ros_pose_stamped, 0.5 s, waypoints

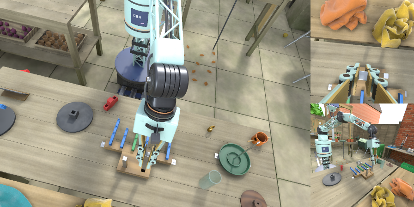R 1169 278 986, 32 -1 -95, -5 -100 0, 14. Base. Camera 1386 271 1679, -56 -1 -83, -20 97 12
pose: {position: {x: 1.1692, y: 0.2775, z: 0.9858}, orientation: {x: 0.987, y: -0.023, z: 0.162, w: 0.002}}
gripper: {position: 0.0145}
base: {forward: 0.0000, left: 0.0000, turn_left: 0.000}

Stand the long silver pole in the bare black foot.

pose: {position: {x: 1.1601, y: 0.2585, z: 1.0374}, orientation: {x: 0.986, y: -0.023, z: 0.163, w: 0.002}}
gripper: {position: 0.0000}
base: {forward: 0.0004, left: 0.0000, turn_left: 0.000}
